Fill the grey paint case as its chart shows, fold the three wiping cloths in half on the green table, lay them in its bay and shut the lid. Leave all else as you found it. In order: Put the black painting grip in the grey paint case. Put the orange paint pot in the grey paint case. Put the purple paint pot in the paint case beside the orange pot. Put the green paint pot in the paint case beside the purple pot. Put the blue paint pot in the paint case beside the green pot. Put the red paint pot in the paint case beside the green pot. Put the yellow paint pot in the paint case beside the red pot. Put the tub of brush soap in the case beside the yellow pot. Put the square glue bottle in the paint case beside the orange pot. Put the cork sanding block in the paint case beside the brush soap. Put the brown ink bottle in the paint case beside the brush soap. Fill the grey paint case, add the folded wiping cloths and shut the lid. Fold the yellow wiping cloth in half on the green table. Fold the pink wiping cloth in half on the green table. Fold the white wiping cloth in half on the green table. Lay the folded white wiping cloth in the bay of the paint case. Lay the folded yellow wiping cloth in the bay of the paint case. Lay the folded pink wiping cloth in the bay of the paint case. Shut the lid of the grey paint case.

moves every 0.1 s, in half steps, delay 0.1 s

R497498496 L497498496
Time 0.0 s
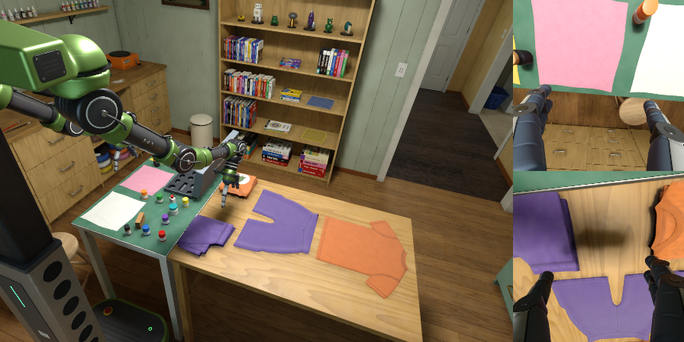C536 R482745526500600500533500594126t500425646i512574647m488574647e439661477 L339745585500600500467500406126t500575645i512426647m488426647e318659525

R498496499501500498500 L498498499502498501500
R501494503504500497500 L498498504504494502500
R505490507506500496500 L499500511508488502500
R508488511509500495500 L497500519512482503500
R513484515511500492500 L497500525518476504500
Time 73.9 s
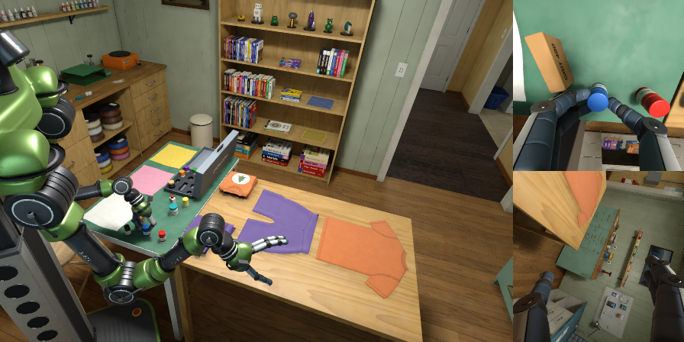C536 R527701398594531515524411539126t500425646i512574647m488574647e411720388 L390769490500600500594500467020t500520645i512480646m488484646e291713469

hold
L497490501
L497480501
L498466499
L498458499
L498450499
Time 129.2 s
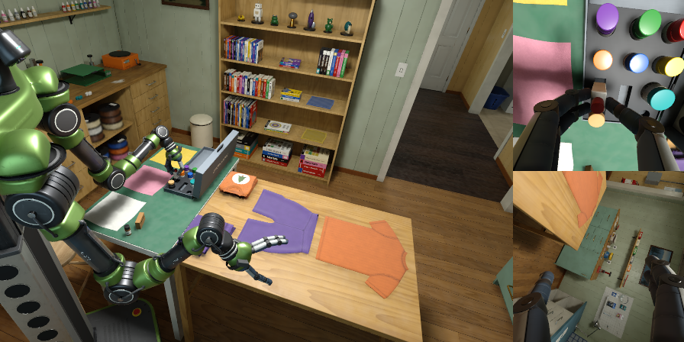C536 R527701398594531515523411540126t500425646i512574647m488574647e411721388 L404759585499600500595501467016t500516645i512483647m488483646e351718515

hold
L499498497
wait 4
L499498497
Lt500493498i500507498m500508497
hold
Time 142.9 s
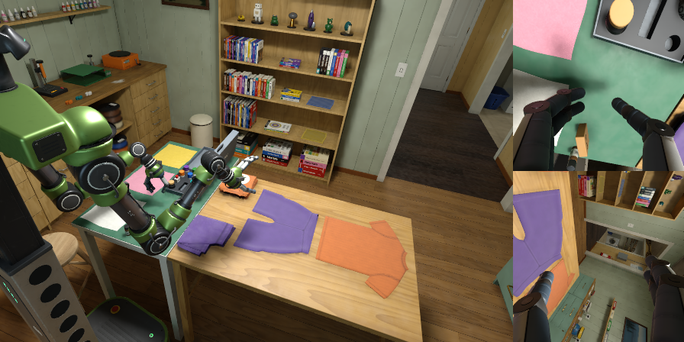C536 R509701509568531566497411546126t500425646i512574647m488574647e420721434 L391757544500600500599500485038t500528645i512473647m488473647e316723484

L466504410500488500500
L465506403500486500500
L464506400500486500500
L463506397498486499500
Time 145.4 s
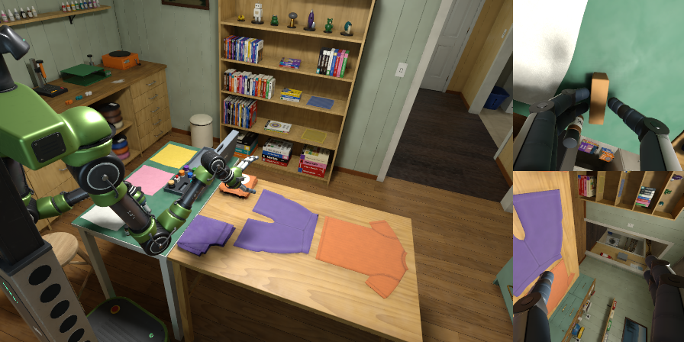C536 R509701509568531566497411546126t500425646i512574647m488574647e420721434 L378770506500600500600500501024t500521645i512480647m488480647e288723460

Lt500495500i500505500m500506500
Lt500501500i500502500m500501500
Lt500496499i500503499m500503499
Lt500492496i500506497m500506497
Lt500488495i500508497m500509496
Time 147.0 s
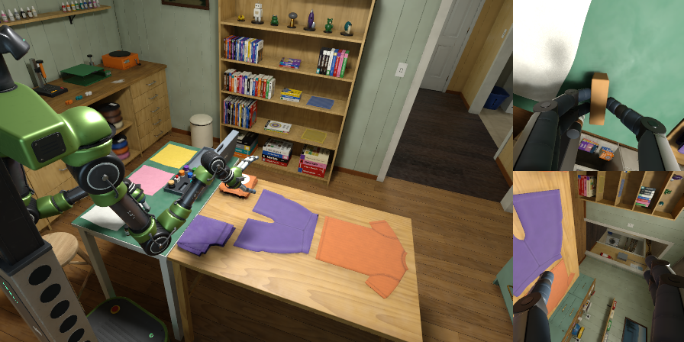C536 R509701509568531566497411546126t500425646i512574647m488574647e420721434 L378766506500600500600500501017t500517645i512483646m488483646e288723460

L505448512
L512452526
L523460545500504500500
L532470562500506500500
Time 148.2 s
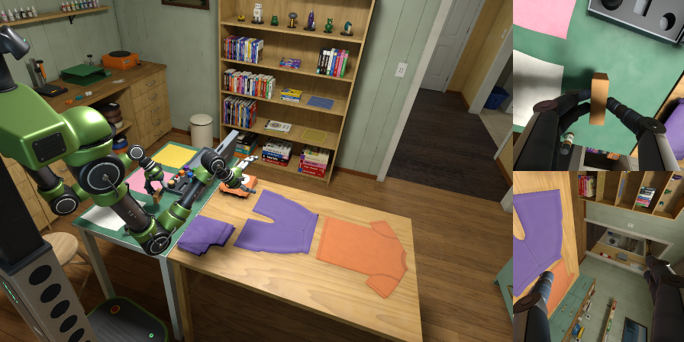C536 R509701509568532566497411546126t500425646i512574647m488574647e420721434 L393754534500600499599500487017t500517645i512483646m488483646e315723481

L556498605503518499500
L556498605500518500500
L556498605500518500500
L554498604501518498500
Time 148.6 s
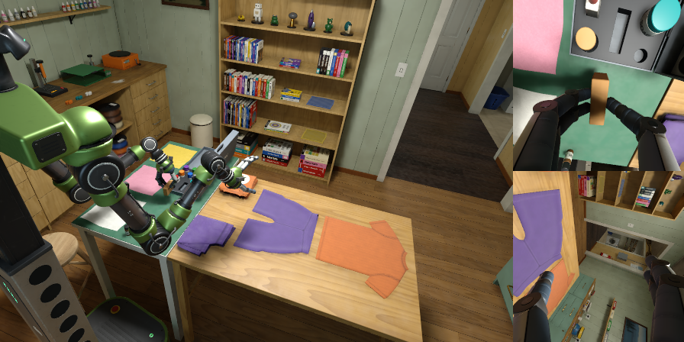C536 R509701509568531566497411546126t500425646i512574647m488574647e420721434 L403754553500600500597500476017t500517645i512483646m488483646e327719494

L551502596501516498500
L546506589501512498500
L537512574
L530516557501506498500
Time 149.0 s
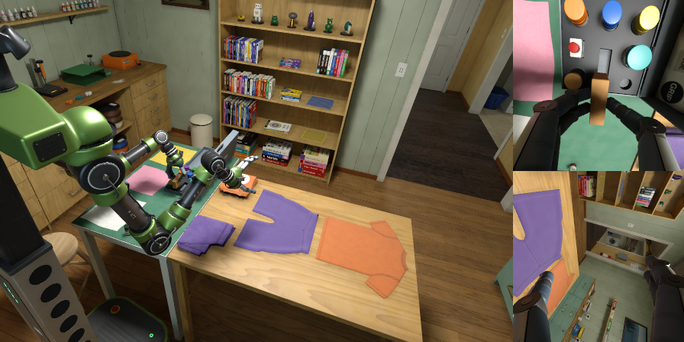C536 R509701509568532566497411546126t500425646i512574647m488574647e420721434 L411755568500600500595500469017t500517645i512483646m488483646e337710507

L519520538
L512520526
L505514513
hold
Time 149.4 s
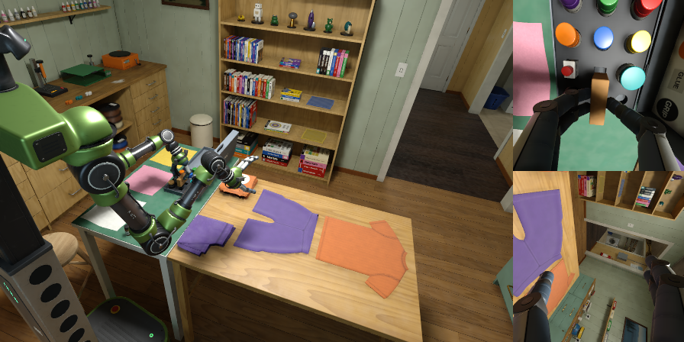C536 R509701509568531566497411546126t500425646i512574647m488574647e420721434 L415758574500600500594500467017t500517645i512483646m488483646e341704514

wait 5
L496498498
hold
hold
L496502498
L496508500
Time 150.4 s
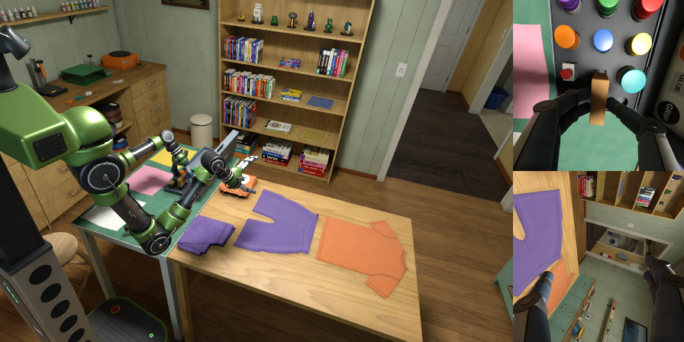C536 R509701509568531566497411546126t500425646i512574647m488574647e420721434 L415759575500600500594500467017t500517645i512483646m488483646e342704515

L496514500
L496518500
L498518499
L498518499
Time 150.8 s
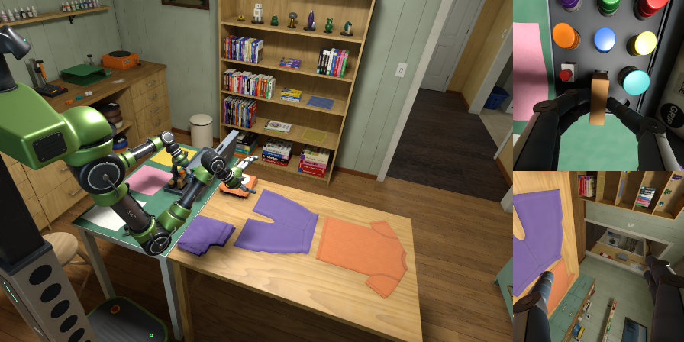C536 R509701509568531566497411546126t500425646i512574647m488574647e420721434 L415761575500600500594500467017t500517645i512483646m488483646e342704515

L498518499
L498516499
L498516499
L498516499
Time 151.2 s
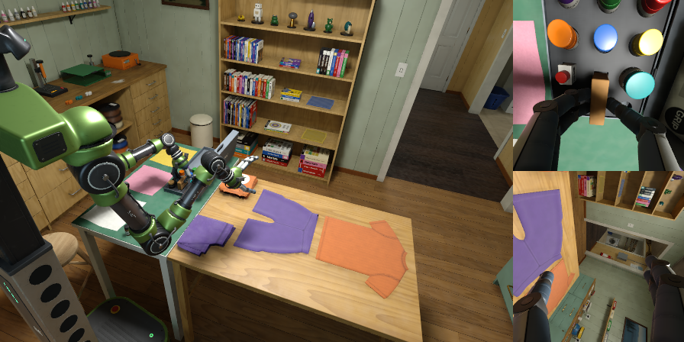C536 R509701509568531566497411546126t500425646i512574647m488574647e420721434 L415764575500600500594500467017t500517645i512483646m488483646e342704515

L498518499
L498518499
L498516499
L496514498
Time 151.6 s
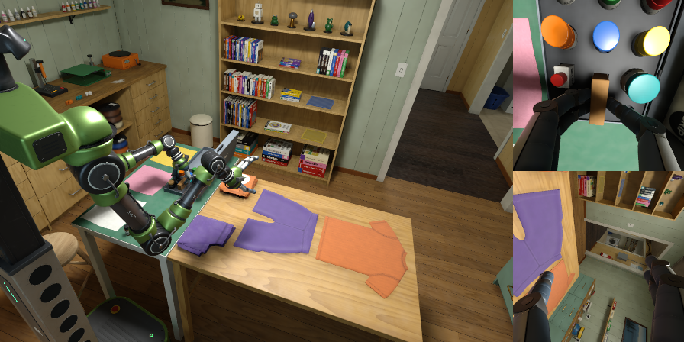C536 R509701509568531566497411546126t500425646i512574647m488574647e420721434 L415767575500600500594500467017t500517645i512483646m488483646e342704515

hold
hold
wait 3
Lt500493498i500506498m500507498
Lt500498499i500502499m500502499
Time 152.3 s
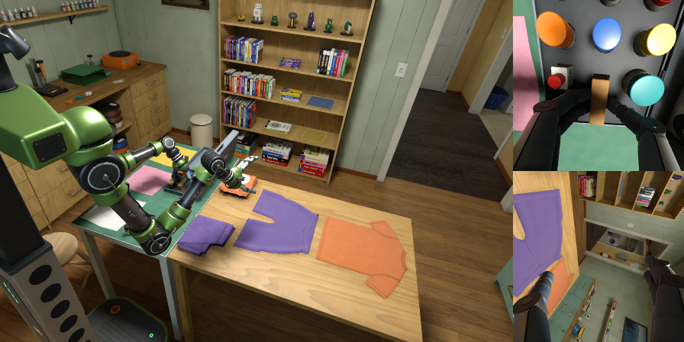C536 R509701509568531566497411546126t500425646i512574647m488574647e420721434 L415768575500600500594500467017t500517645i512483646m488483646e342704515

L498498499t500501500i500499500m500499500
Lt500502500i500498500m500498500
Lt500503500i500496500m500497500
Lm500497500
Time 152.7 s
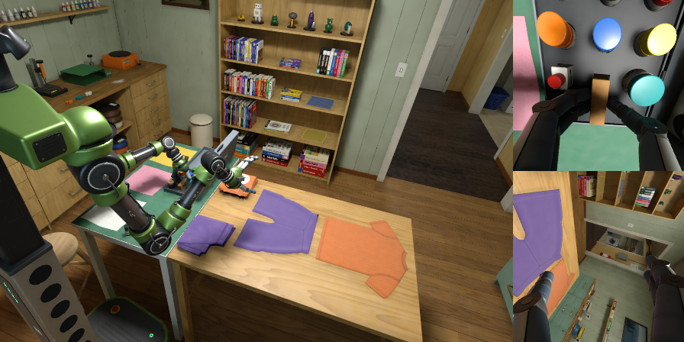C536 R509701509568531566497411546126t500425646i512574647m488574647e420721434 L415768575500600500594500467021t500520645i512482646m488482647e342704515

hold
Lm500498500
hold
hold
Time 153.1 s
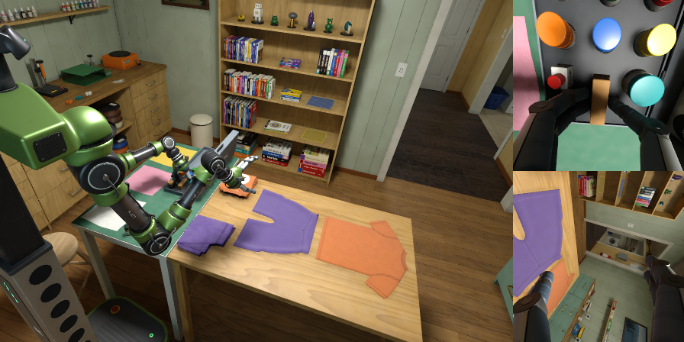C536 R509701509568531566497411546126t500425646i512574647m488574647e420721434 L415768575500600500594500467025t500522645i512479646m488480647e342704515

Lm500499500
Lm500499500
hold
Lm500499500
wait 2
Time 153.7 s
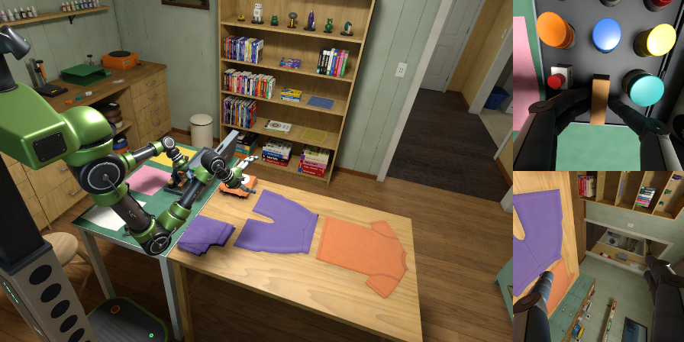C536 R509701509568531566497411546126t500425646i512574647m488574647e420721434 L415768575500600500594500467026t500522645i512479646m488479646e342704515

L496490498t500504500i500496500m500494500
L497478496t500505500m500493500
L497466496m500495500
L496458494i500498500m500499500
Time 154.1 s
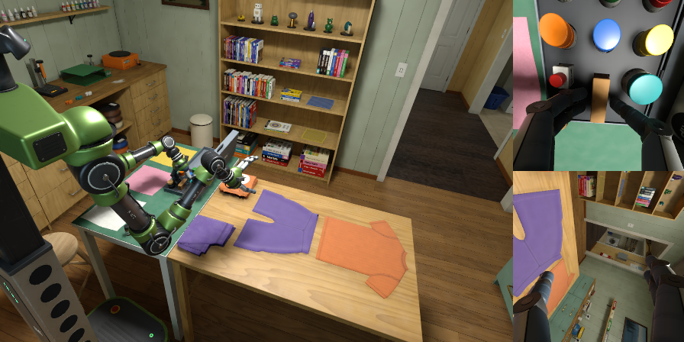C536 R509701509568531566497411546126t500425646i512574647m488574647e420721434 L415767575500600500594500467034t500525645i512475646m488474646e342704515

L490454484
L484456474m500501500
L474462454
L465470439
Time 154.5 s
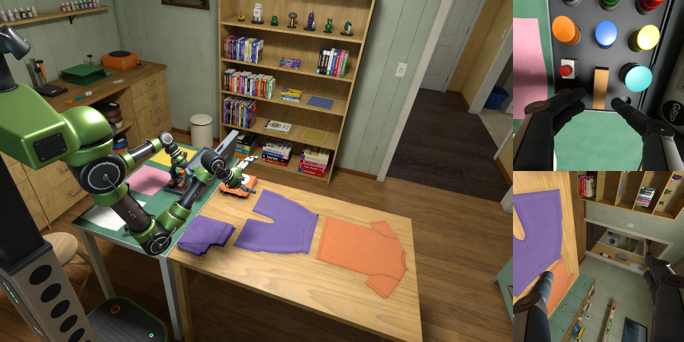C536 R509701509568531566497411546126t500425646i512574647m488574647e420721434 L414760573501600500594500467036t500527645i512474646m488473646e340706513

L456480421
L450486411
L445494402
L445496398
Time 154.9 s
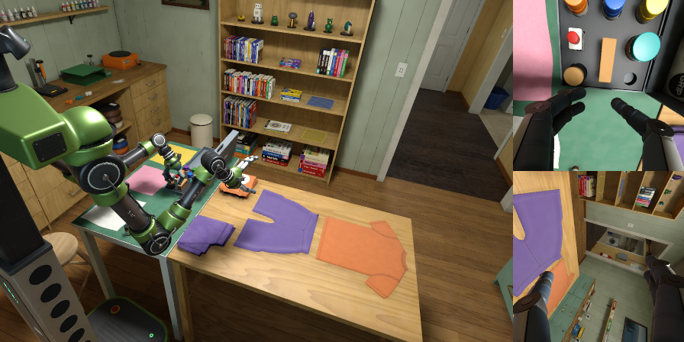C536 R509701509568531566497411546126t500425646i512574647m488574647e420721434 L408757561501600500594500467036t500527645i512474646m488474646e334713504

L443498394
L443498394
L443500394
L443500394
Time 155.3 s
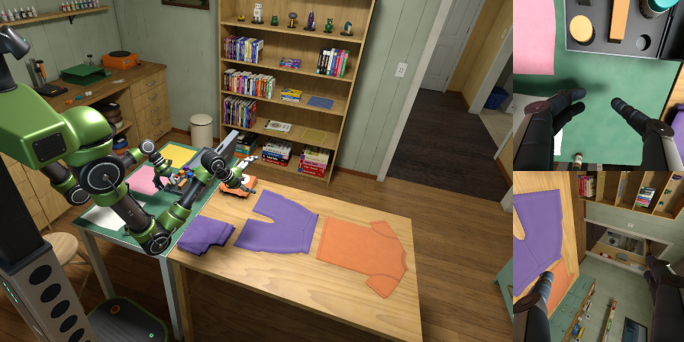C536 R509701509568531566497411546126t500425646i512574647m488574647e420721434 L399757545501600500594500467036t500527645i512474646m488474646e325720492

L443500394
L441500393
L443500394
L443500394
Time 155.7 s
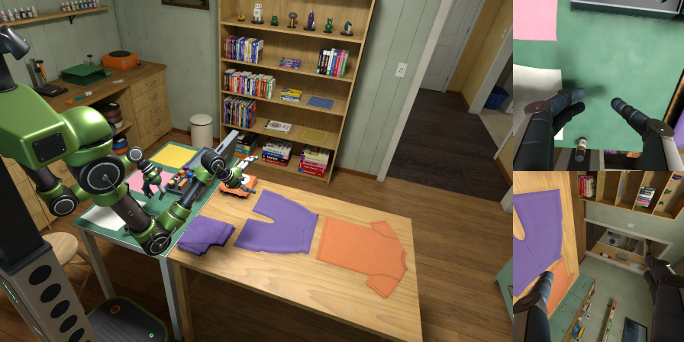C536 R509701509568531566497411546126t500425646i512574647m488574647e420721434 L391757529501600500594500467036t500527645i512474646m488474646e314724480

L443498394
L443498394
L442500396
L442500396
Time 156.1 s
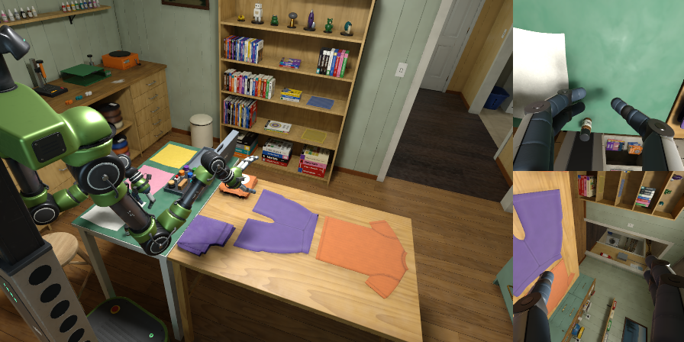C536 R509701509568531566497411546126t500425646i512574647m488574647e420721434 L382757513500600500594500467036t500527645i512474646m488474646e302725469

L445502399
L448506406
L455512418
L462520432
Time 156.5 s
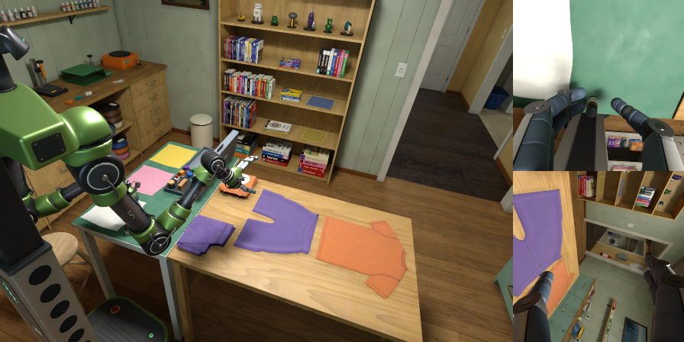C536 R509701509568531566497411546126t500425646i512574647m488574647e420721434 L374757498500600500594500467036t500527645i512474646m488474646e288723460

L471526450
L479532465
L486536478
L493538488
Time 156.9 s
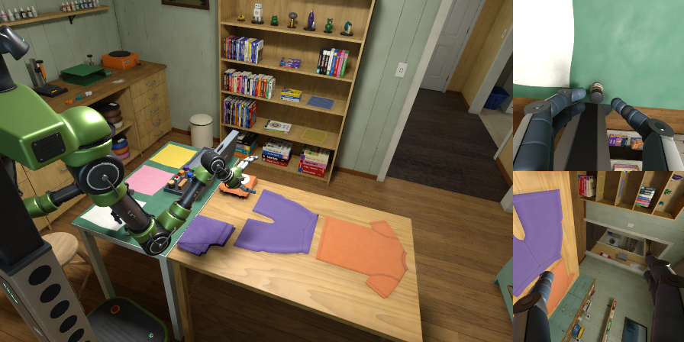C536 R509701509568531566497411546126t500425646i512574647m488574647e420721434 L370761491500600500594500467036t500527645i512474646m488474646e278721457

L496534494
L497528496
L498518499
hold
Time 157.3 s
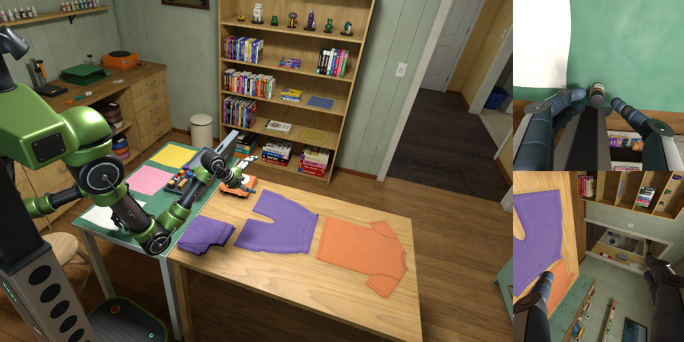C536 R509701509568531566497411546126t500425646i512574647m488574647e420720434 L369767489500600500594500467036t500527645i512474646m488474646e276720456

hold
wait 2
Lt500496500i500505500m500505500
hold
Lt500496500m500505500
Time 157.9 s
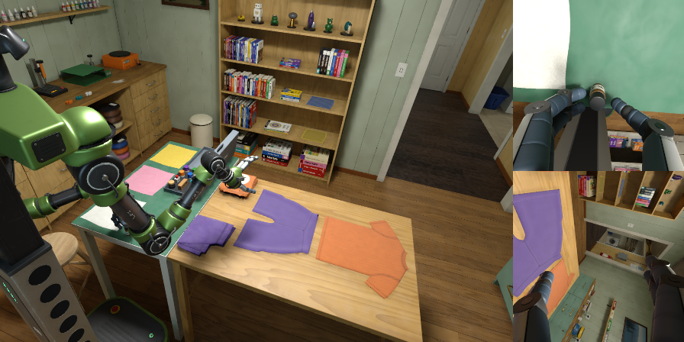C536 R509701509568531566497411546126t500425646i512574647m488574647e420721434 L369768490500600500594500467034t500526645i512475646m488475646e276720456

Lt500496500i500505500m500505500
Lt500496500i500505500m500505500
Lt500496500i500505500m500505500
Lt500496500i500505500m500505500
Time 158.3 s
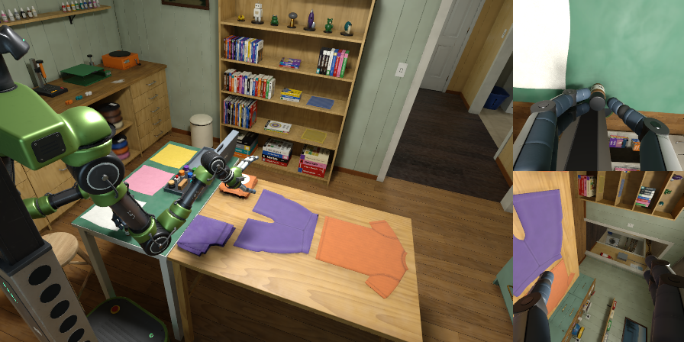C536 R509701509568531566497411546126t500425646i512574647m488574647e420721434 L369768490500600500594500467022t500520645i512481646m488481646e276720456

Lt500496500i500505500m500505500
Lt500501500i500501500m500505500
Lt500501500i500501500m500501500
Lt500496499i500504499m500502499
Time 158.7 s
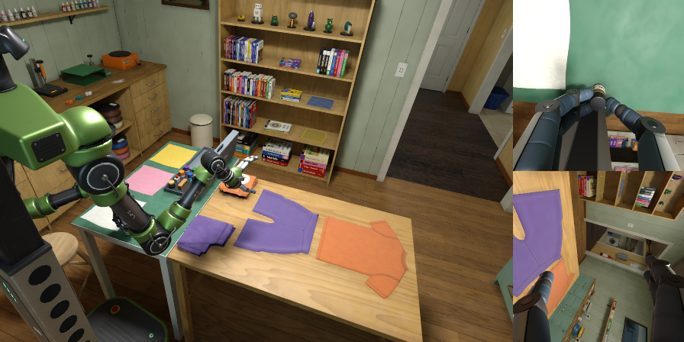C536 R509701509568531566497411546126t500425646i512574647m488574647e420721434 L369767490500600500594500467016t500518645i512484647m488486647e276720456

Lt500490497i500506498m500504498
Lt500491497
Li500507497m500505498
hold
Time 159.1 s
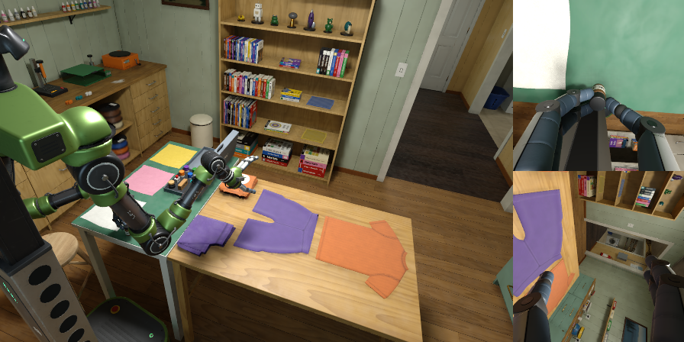C536 R509701509568531566497411546126t500425646i512574647m488574647e420721434 L369768490500600500594500467014t500517645i512485647m488486646e276720456

Lm500506498
hold
Lt500492498
Li500508498
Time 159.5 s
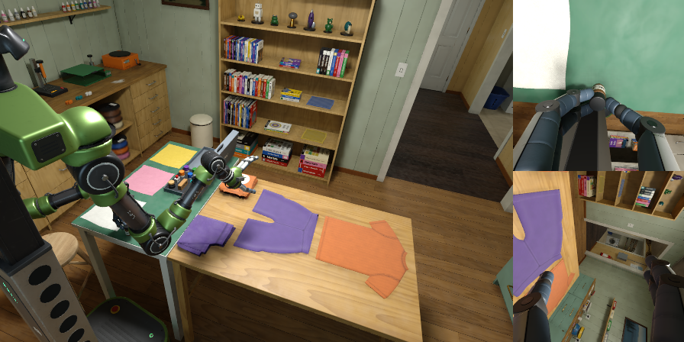C536 R509701509568531566497411546126t500425646i512574647m488574647e420721434 L369768490500600500594500467014t500517645i512485646m488487646e276720456

Lt500492497
Lm500506498
L499494497i500508497
L499486497t500492497i500509497m500507498
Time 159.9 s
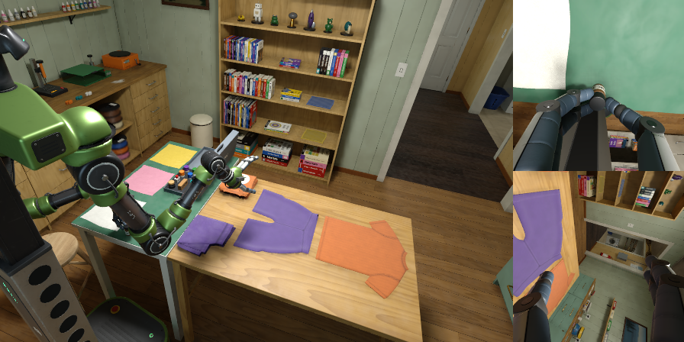C536 R509701509568531566497411546126t500425646i512574647m488574647e420721434 L369768490500600500594500467014t500516645i512485647m488486646e276720456

L499472497t500491497
L498462499
L500454500m500507497
L499448502
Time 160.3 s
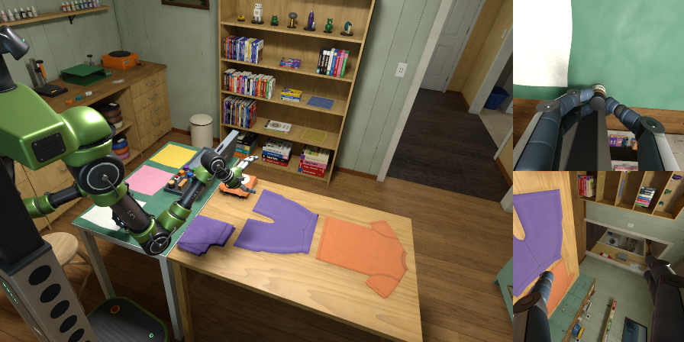C536 R509701509568531566497411546126t500425646i512574647m488574647e420721434 L369765489500600500594500467014t500516645i512485647m488487647e276720456

L504446506
L510448516
L519456529
L529464545
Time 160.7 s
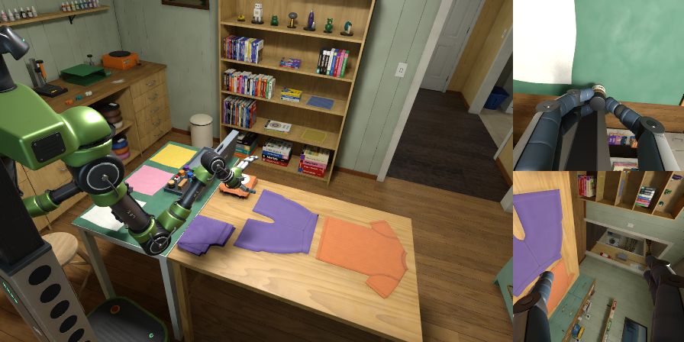C536 R509701509568531566497411546126t500425646i512574647m488574647e420721434 L370757490501600500594499467013t500516645i512485647m488487646e279721457

L541474562
L549482577
L557488588
L561494594
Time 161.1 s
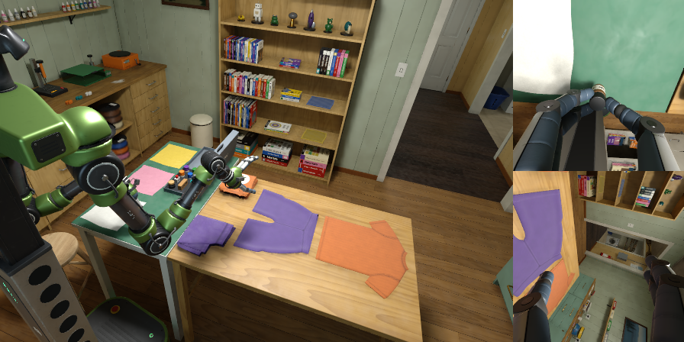C536 R509701509568531566497411546126t500425646i512574647m488574647e420721434 L376752500500600500594500467013t500516645i512485647m488487646e289723461

L564496598502500501500
L563498600
L563498600
L563498600
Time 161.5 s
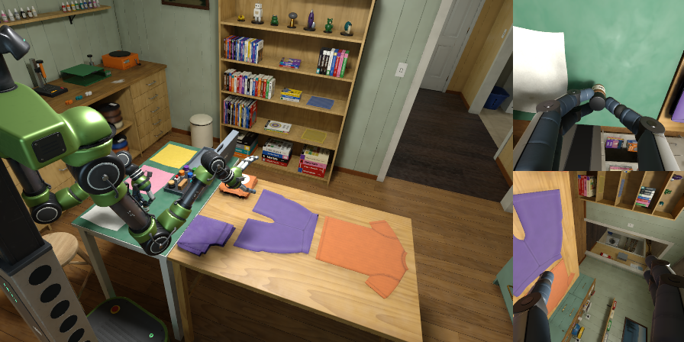C536 R509701509568531566497411546126t500425646i512574647m488574647e420721434 L385752513500600500594500467013t500516645i512485647m488487646e304725470

L563496600
L564496600
L564496600
L564498600
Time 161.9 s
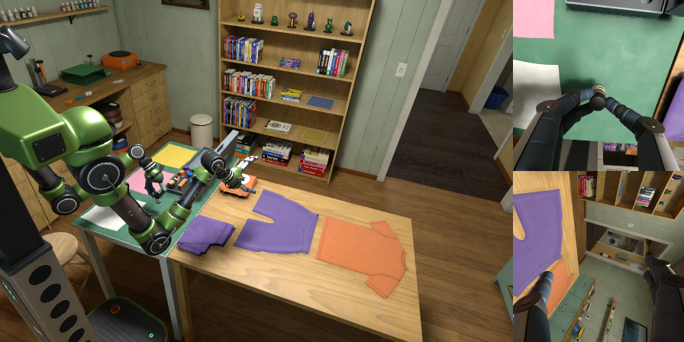C536 R509701509568532566497411546126t500425646i512574647m488574647e420721434 L396752531500600500594500467013t500516645i512485647m488487646e316723481

L564498598
L563498600i500510496
L561496599
L561496599
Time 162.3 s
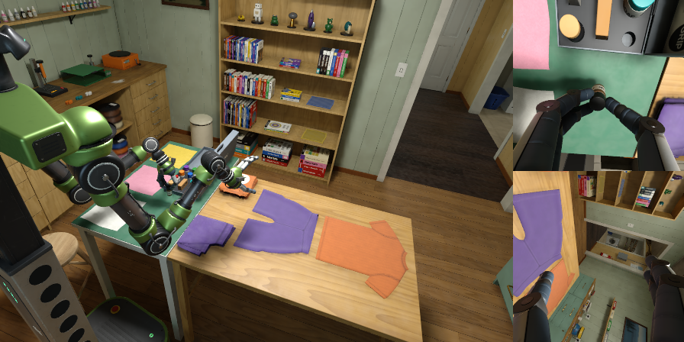C536 R509701509568532566497411546126t500425646i512574647m488574647e420721434 L405752544499600500594500467013t500516645i512485647m488487646e328719493

L563498591
L564500578
L564504556
L559510533
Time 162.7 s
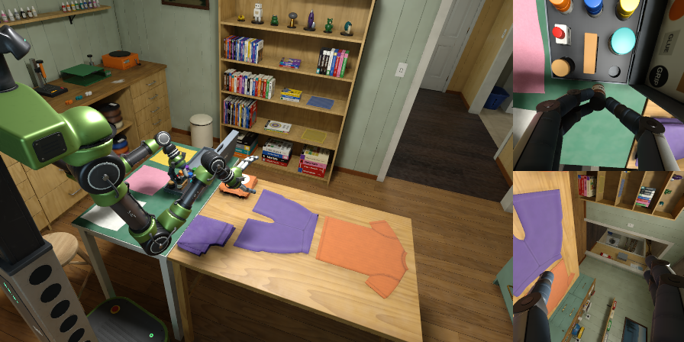C536 R509701509568532566497411546126t500425646i512574647m488574647e420721434 L416752560499600500594500467013t500516645i512485647m488487646e338711504

L551514514
L539518501
L524516496
L513512495
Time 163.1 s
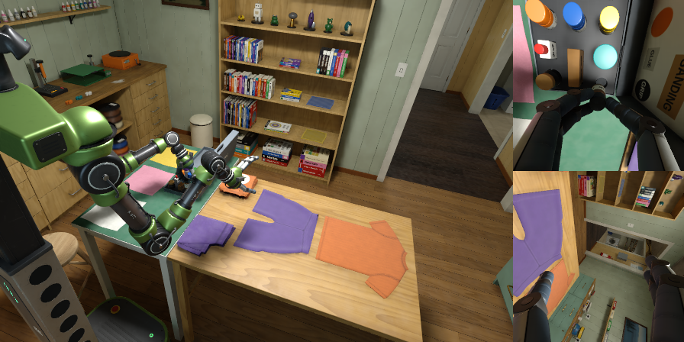C536 R509701509568531566497411546126t500425646i512574647m488574647e420721434 L425754563499600500594501467013t500516645i512485647m488487646e345705509

hold
hold
hold
hold
L496502498
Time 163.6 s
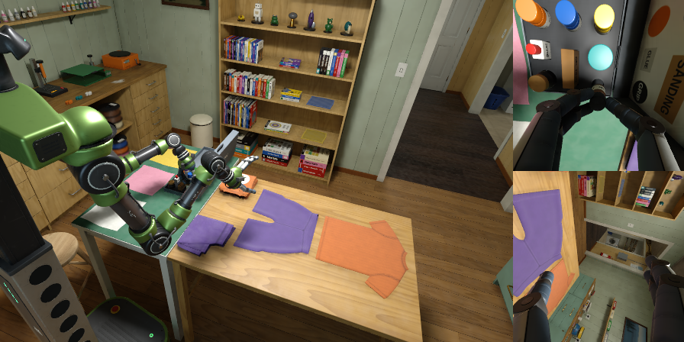C536 R509701509568531566497411546126t500425646i512574647m488574647e420721434 L426756562500600500594500467013t500516645i512485647m488487646e346705509

L496506498
L496514500
L497518501
L497520501
